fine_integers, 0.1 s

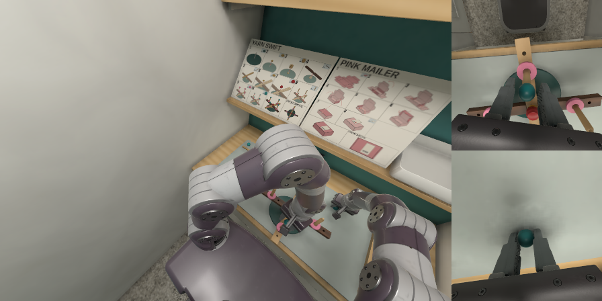R 619 -155 25, 30 1 -95, -1 100 0, 24. L 303 4 163, 1 0 -100, 24 97 0, 37. Base. Camera -2 54 815, 47 46 -75, 70 -72 0
61891,-15461,2464,-167,28400,75,2359,30339,360,16275,3800,31102,32,3735,0,0,0

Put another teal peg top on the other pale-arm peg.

61881,-15428,2257,-162,28397,102,43,30372,381,16234,3801,31108,31,3874,-3,-7,-2
